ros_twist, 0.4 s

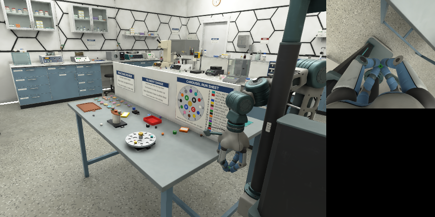R -102 266 957, 0 0 -100, 99 -11 0, 10, tips 0 -15 157, 14 0 157, 0 15 157, -15 0 157. Base. Camera -696 -54 1407, 59 73 -33, 78 -63 2

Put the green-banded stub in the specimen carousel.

twist: {linear: {x: 0.000, y: 0.000, z: 0.000}, angular: {x: 0.00, y: 0.00, z: 0.00}}
gripper: {position: 0.000}
thumb: {thumb_x: 0.000, thumb_y: 0.000, thumb_z: 0.000}
index: {index_x: 0.000, index_y: 0.000, index_z: 0.000}
middle: {middle_x: 0.000, middle_y: 0.000, middle_z: 0.000}
ring: {ring_x: 0.000, ring_y: 0.000, ring_z: 0.000}
cmd_vel: {linear: {x: -0.179, y: 0.000}, angular: {z: 0.002}}
